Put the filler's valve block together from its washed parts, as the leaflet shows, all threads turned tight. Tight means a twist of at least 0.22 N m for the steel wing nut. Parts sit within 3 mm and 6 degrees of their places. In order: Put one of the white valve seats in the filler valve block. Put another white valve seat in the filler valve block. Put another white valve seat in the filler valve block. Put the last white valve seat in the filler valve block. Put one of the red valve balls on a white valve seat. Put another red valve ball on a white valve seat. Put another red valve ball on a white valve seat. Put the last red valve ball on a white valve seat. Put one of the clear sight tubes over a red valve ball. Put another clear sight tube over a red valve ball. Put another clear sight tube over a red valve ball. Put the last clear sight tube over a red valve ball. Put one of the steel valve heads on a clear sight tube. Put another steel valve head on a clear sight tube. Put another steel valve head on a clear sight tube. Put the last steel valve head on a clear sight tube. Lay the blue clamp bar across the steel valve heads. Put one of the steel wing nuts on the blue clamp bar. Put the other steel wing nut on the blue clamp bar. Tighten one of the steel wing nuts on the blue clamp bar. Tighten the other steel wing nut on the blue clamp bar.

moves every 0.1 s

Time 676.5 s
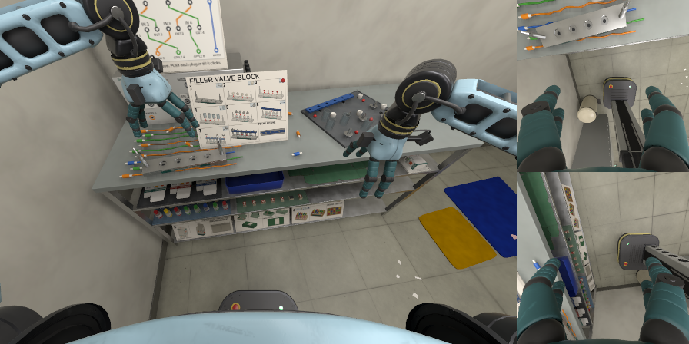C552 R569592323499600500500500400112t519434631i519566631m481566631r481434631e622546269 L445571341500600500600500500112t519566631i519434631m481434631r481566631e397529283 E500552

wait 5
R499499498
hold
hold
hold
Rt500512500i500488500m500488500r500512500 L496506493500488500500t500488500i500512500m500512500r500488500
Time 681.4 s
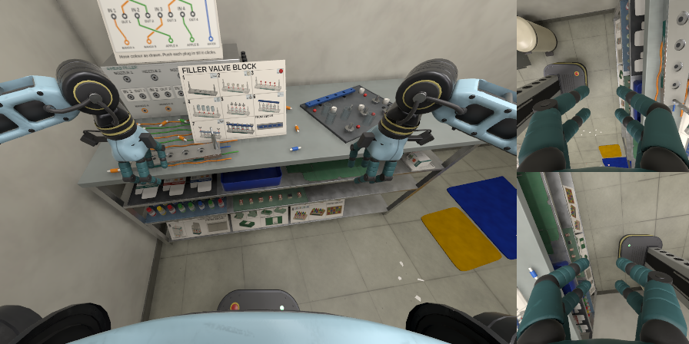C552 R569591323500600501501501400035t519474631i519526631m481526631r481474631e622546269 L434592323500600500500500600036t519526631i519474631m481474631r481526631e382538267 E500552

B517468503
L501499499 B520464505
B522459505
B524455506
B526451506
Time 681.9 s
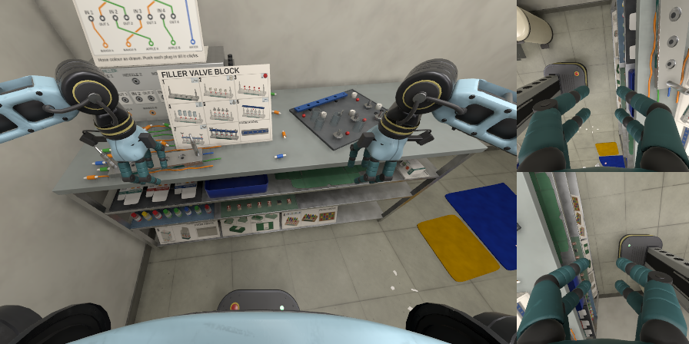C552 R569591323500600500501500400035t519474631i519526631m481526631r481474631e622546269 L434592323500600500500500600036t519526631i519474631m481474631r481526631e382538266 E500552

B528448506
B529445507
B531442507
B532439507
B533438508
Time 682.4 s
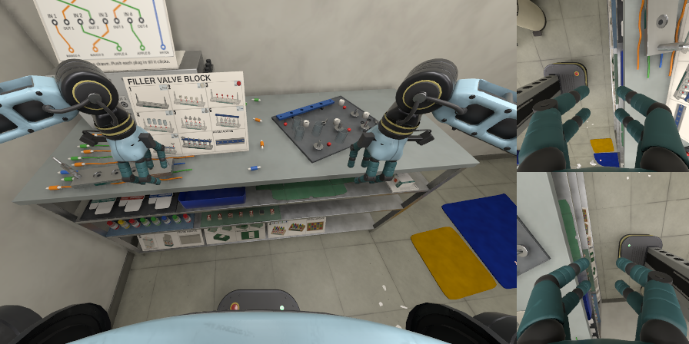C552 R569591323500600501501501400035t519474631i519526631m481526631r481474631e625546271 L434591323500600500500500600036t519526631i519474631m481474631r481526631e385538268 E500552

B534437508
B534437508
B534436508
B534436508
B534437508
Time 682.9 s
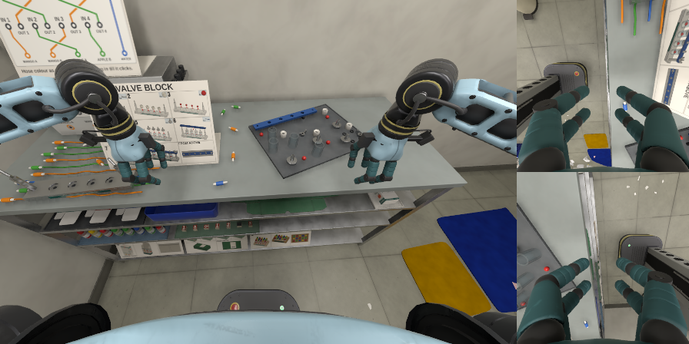C552 R569592323500600500501500400035t519474631i519526631m481526631r481474631e622546268 L434591322500600500500500600036t519526631i519474631m481474631r481526631e382538266 E500552

B533439508
B532441507
B530443507
B529446507
B527449506
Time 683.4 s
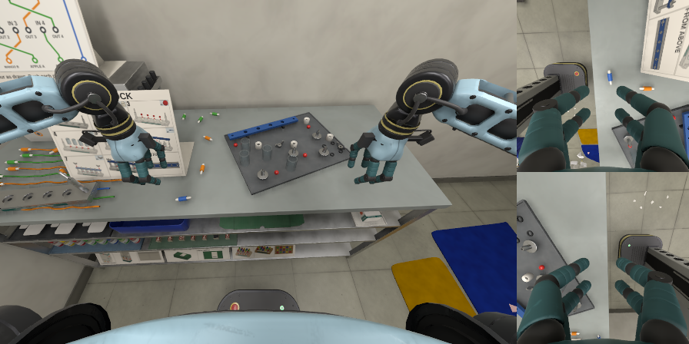C552 R569592323500600500501500400035t519474631i519526631m481526631r481474631e621546268 L433591322500600500500500600036t519526631i519474631m481474631r481526631e381538266 E500552

B525452506
B523456506
B521460505
B519465504
B516470504
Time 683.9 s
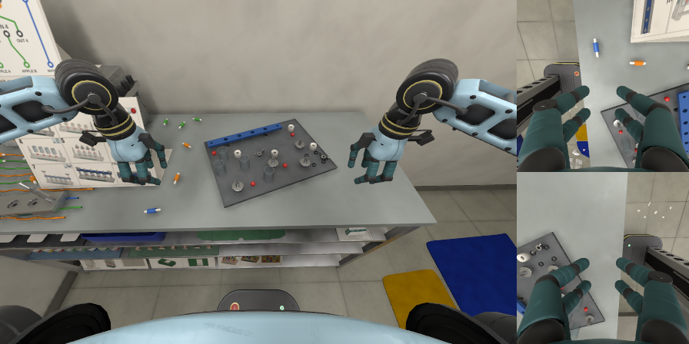C552 R568592323500600500501500400035t519474631i519526631m481526631r481474631e621546268 L433591322500600500500500600036t519526631i519474631m481474631r481526631e381538266 E500552

B513475503
B510481502
B508486502
B505492501
hold
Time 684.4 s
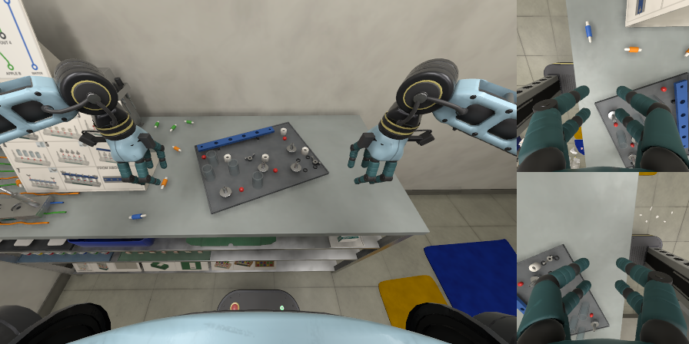C552 R568592323500600500501500400035t519474631i519526631m481526631r481474631e621546268 L433591322500600500500500600036t519526631i519474631m481474631r481526631e381538266 E500552

hold
hold
hold
hold
hold
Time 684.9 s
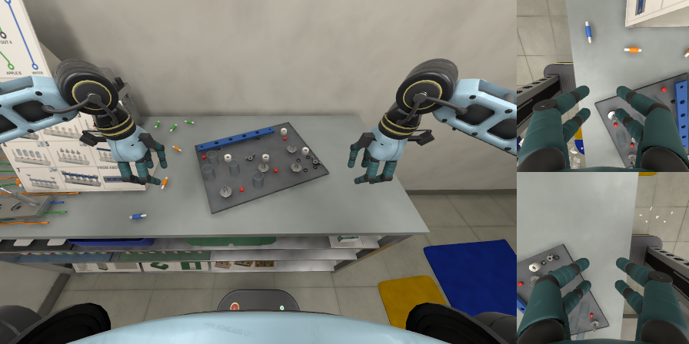C552 R569592323500600500501500400035t519474631i519526631m481526631r481474631e622546268 L434591322500600500500500600036t519526631i519474631m481474631r481526631e382538266 E500552

hold
hold
hold
hold
hold
R491499507500497500500 L511499507500493500500
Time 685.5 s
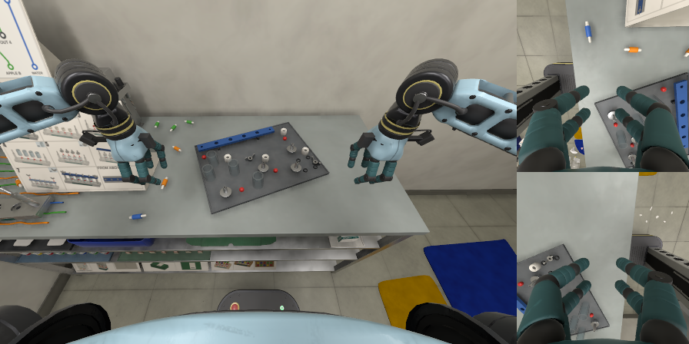C552 R569592323500600500501500400035t519474631i519526631m481526631r481474631e622546268 L434591322500600500500500600036t519526631i519474631m481474631r481526631e382538266 E500552

R480499516500493500500 L522499516500486500500
R468500527500489500500 L535500527500478500500
R460500535500486500500 L544500535500473500500
R454500539500485500500 L551500539500469500500
R451499540501484500500 L554499540501468499500
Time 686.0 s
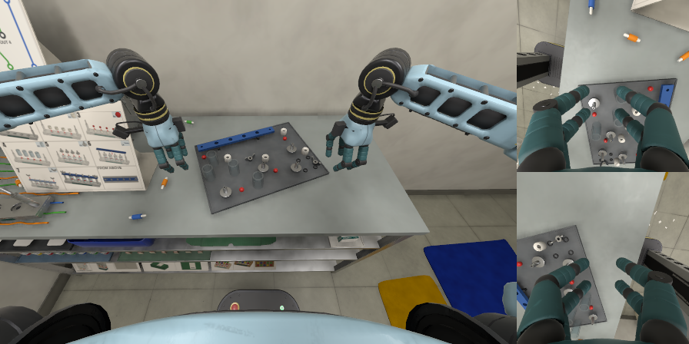C552 R555592336500600499518499402035t519474631i519526631m481526631r481474631e610544284 L449591335499600499467501594036t519526631i519474631m481474631r481526631e394533282 E500552

R450498541501484500500 L555498541502468499500e554490541
R450498540501484500500 L554498540502468499500e558493537
R453499537501484501500 L551499538502468500500
R458500533502485501500 L546499534501469500500
R467499526502487501500 L537499527502472499500
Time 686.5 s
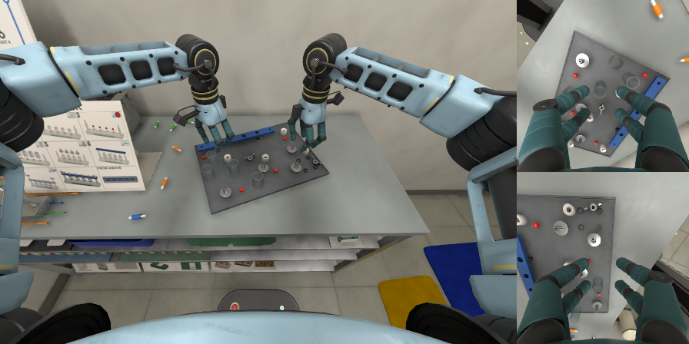C552 R533591353500600498541498409036t519474631i519526631m481526631r481474631e587543300 L472591353499600499426500567036t519526631i519474631m481474631r481526631e420530298 E500552

R476499519502489500500 L527499519502478499500
R486499510 L515499510502486499500
hold
hold
hold
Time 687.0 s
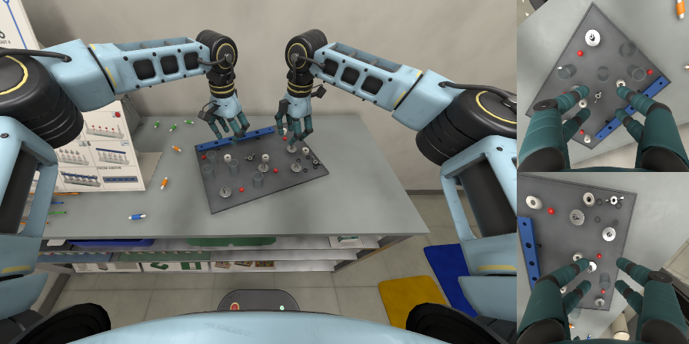C552 R527591359500600500550500413036t519474631i519526631m481526631r481474631e579543303 L480591358500600500413500550036t519526631i519474631m481474631r481526631e428531301 E500552

hold
B503503500
B512511501
B523520503
B528525504
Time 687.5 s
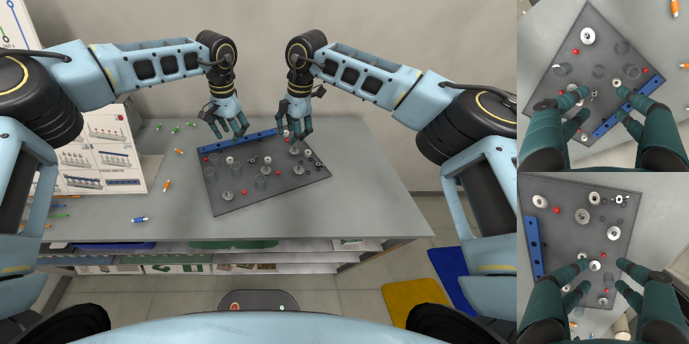C551 R526591360500600501550501413036t519474631i519526631m481526631r481474631e577543305 L479590359500600501413500550036t519526631i519474631m481474631r481526631e426531303 E500552

B524522503
B513512501
hold
hold
hold
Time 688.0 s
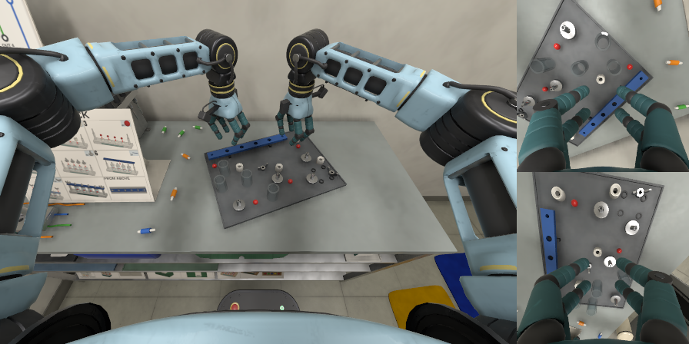C552 R527591358500600501550500413036t519474631i519526631m481526631r481474631e580543302 L480591357500600500413500550036t519526631i519474631m481474631r481526631e428530301 E500552

hold
hold
hold
hold
hold
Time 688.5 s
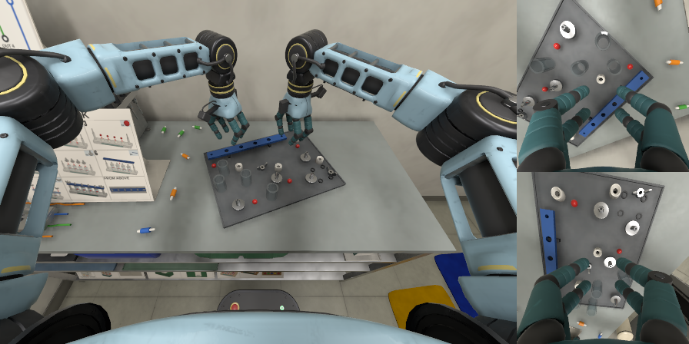C552 R527591359501600500550500413036t519474631i519526631m481526631r481474631e579543302 L480591358500600500413500550036t519526631i519474631m481474631r481526631e429531300 E500552

hold
hold
hold
R498515502 L501510502
R497530505 L504520505
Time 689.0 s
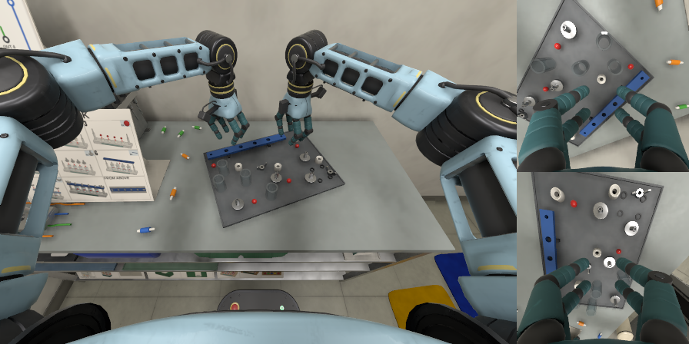C552 R527592359500600500550500413036t519474631i519526631m481526631r481474631e579543303 L480592358500600500413500550036t519526631i519474631m481474631r481526631e429531301 E500552

R495546508 L507533509
R494553510 L508540512
R494548509 L508543512
R496537507 L508540511
R498520503 L506532509
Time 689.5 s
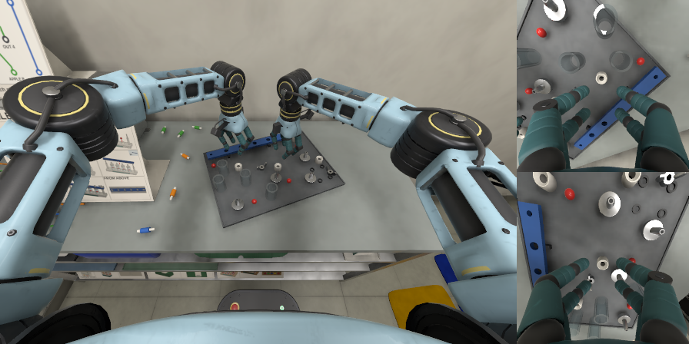C552 R524613363501600499550499413036t519474631i519526631m481526631r481474631e573553304 L483609364500600499413501550036t519526631i519474631m481474631r481526631e436541304 E500552

L505523505
R500501498 L503512502
L501505500
hold
hold
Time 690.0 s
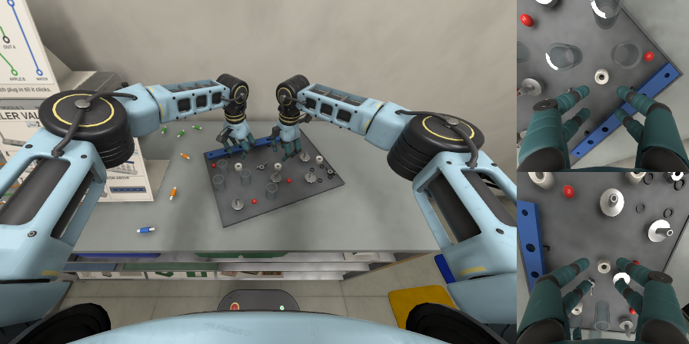C552 R524615364500600500550500413036t519474631i519526631m481526631r481474631e573554305 L484615366500600500413500550036t519526631i519474631m481474631r481526631e439545305 E500552

hold
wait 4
R500509498 L501509497
R500519496500500501500 L502519496500501501500
R500529496 L502529496
R501532497 L501532498
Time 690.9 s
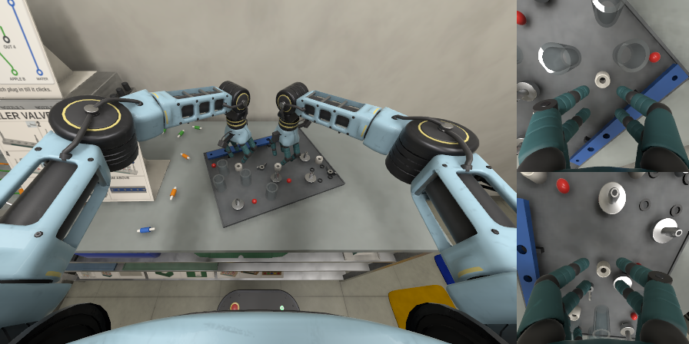C552 R524621363500600500550500413036t519474631i519526631m481526631r481474631e573557305 L485621365500600500414500550036t519526631i519474631m481474631r481526631e440548306 E500552

R500529498 L500529498
R500522499 L499521499
R500514498 L499513498
R500507499t500506500i500494500m500494500r500506500 L499507498t500494500i500506500m500506500r500494500
R500503498t500502499i500497499m500497499r500503499 L500503498t500498500i500502499m500502499r500498499
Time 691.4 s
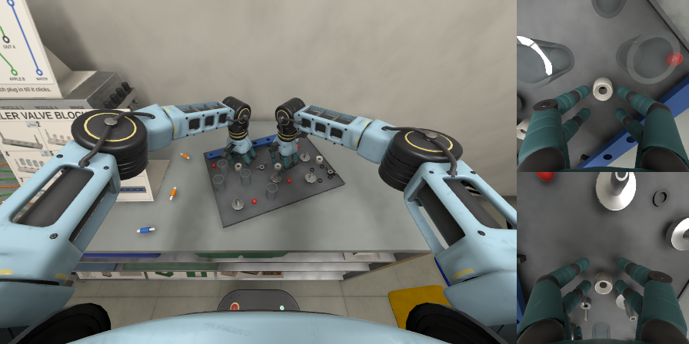C552 R524631363500600500550500413035t519474631i519526631m481526631r481474631e572561304 L485631365499600500414500551036t519526631i519474631m481474631r481526631e441553306 E500552

Rt500505499i500492498m500492498r500508498 L500501499t500496499i500508498m500508498r500492498
R500500498t500505500i500495500m500495500r500505500 Lt500495500i500505500m500505500r500495500
R500500499t500503501 Lt500496501
Rt500503501i500497501m500502501r500498501 Lt500502501i500498501m500503501r500497501
Rt500502500i500499500m500499500r500501500 Lm500504500r500496500
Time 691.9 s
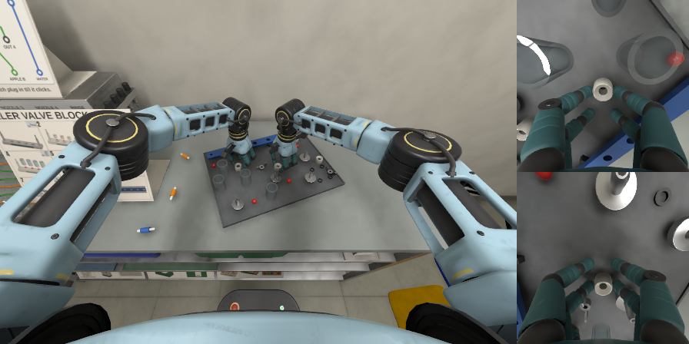C552 R524631363499600500550500413021t519481631i519518631m481521631r481479631e572561304 L485631365499600500414500550025t519521632i519479631m481481631r481518631e442554306 E500552

Rt500503499i500496499m500494498r500506498 L500500498t500496499i500504499m500503499r500497499
Rt500505497i500491496m500488496r500512496 Lt500491497i500510497m500507497r500493497
Rt500507497i500489495m500485495r500514495 Lt500489497i500515496m500510496r500490496
Ri500491496 Li500514495m500509496
Ri500495499 Lt500491498i500515495r500494498
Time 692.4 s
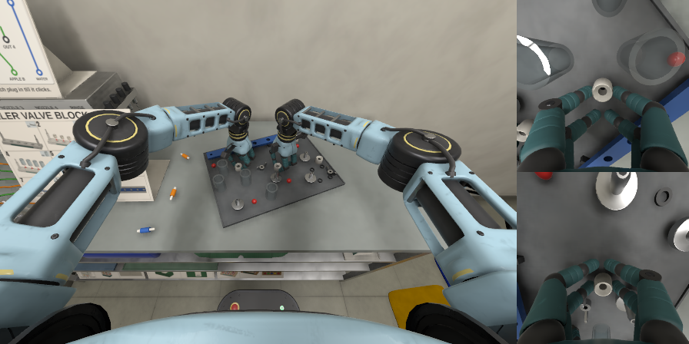C552 R524632363499600500550500413003t519489628i519508627m481519631r481481631e572561304 L485631365499600500414500551022t519519631i519480631m481491628r481509628e442554306 E500552

Rt500501500i500498500 Lm500503499
hold
Lt500491497
R500496498 L499496499
R500484498 L499482498500500499500
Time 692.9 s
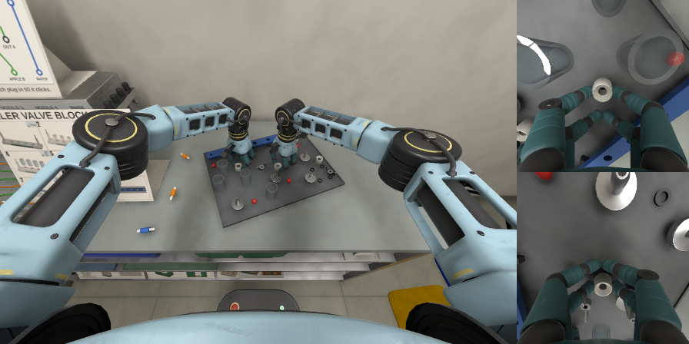C552 R524631363499600500550500413000t519490628i519506627m481519631r481481631e572561304 L485631365499600500414500551022t519519631i519480631m481493627r481507627e442554306 E500552

R500470498500500499500 L500465498
R500453498 L500447496
R501444495500496499500 L502439493500503500500
R504447488500485500500 L505446487500513500500
R507457479499470500500 L508459480500526500500
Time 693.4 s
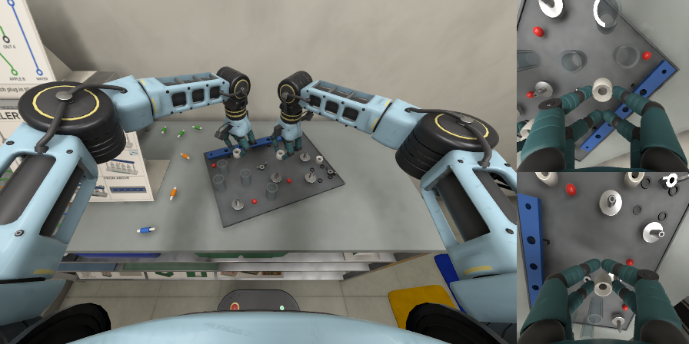C552 R525610361500600501559500419000t519490628i519506627m481519631r481481631e576552304 L486608362500600501419500558022t519519631i519480631m481493627r481507627e437542305 E500552

R511465472499454500500 L510469477499541500500
R512470468499442500500 L511472476499551500500
R513474464499436500500 L511476475499557500500
R513476462499435499500 L511479474500558500500e495489497
R513479463499434499500 L511481473500558500500
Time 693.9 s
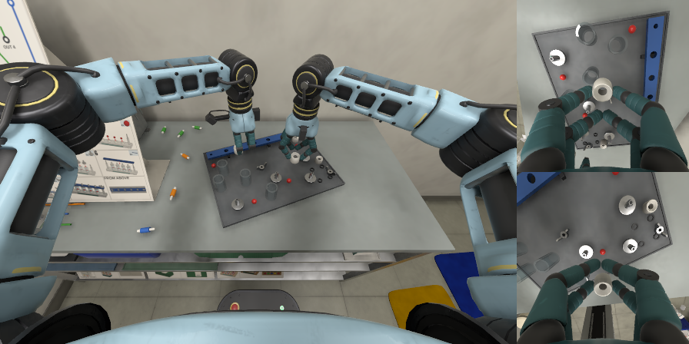C552 R530598346500600501600500498000t519490628i519506627m481519631r481481631e590547299 L491597352500600500487500599022t519519631i519480631m481493627r481507627e432536303 E500552

R512482466499434500500 L511482474500558500500
R511485470499434500500 L509485479500558500500
R510487474499436499500e515494490 L506489484500556500500
R508489479499444499500 L504491487500549500500
R505491483498456499500 L504492489500539500500
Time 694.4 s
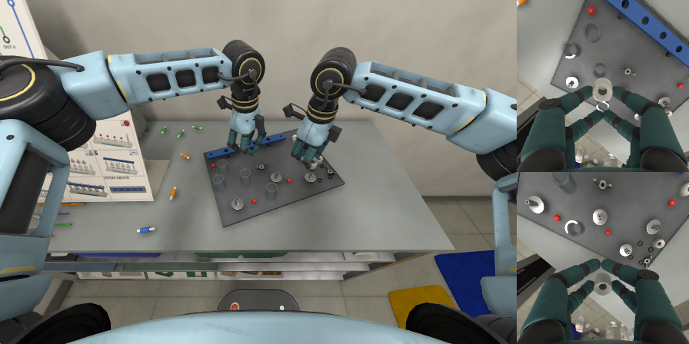C552 R535591334500600501559499581000t519490628i519506627m481519631r481481631e599544294 L495591344501600501566499575022t519519631i519480631m481493627r481507627e430534302 E500552

R502495490498473500500 L502494492499523500500
R501498495499488500500
hold
L500500499500500500500
hold
hold
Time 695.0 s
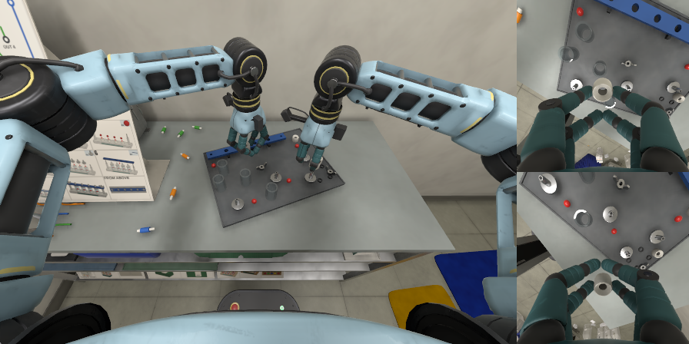C552 R536590333500600500545500589000t519490628i519506627m481519631r481481631e600544293 L495590343500600500576500565022t519519631i519480631m481493627r481507627e430534302 E500552

hold
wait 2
B500501500
B500507504
B499519509
B498531515
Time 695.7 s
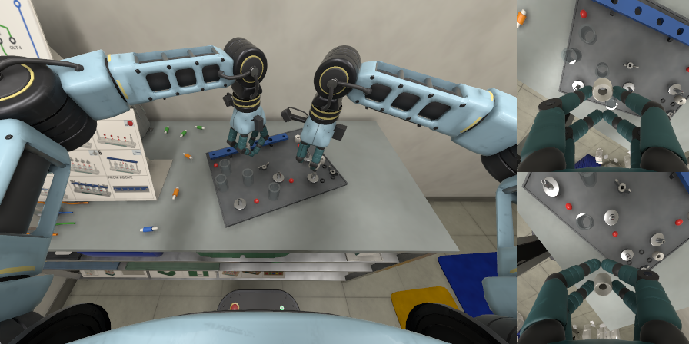C552 R535591333499600500545500589000t519490628i519506627m481519631r481481631e598544293 L494590343500600500576501565022t519519631i519480631m481493627r481507627e427534302 E500552

B498542521
B497551526
B496558528
B496561530
B496562531
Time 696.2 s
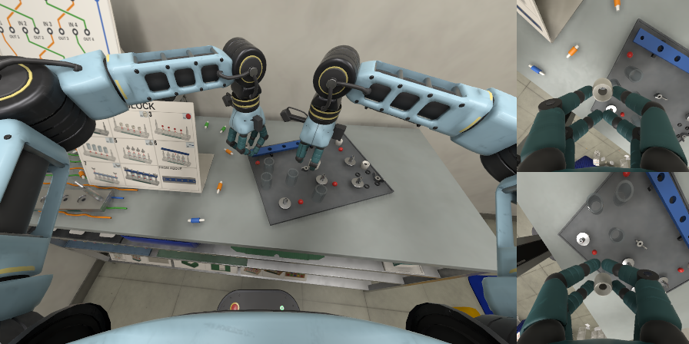C552 R535590333500600500545500589000t519490628i519506627m481519631r481481631e600544293 L495590342500600500576500565022t519519631i519480631m481493627r481507627e430534302 E500552

B496561530
B497556528
B497549525
B498541521
B498531515
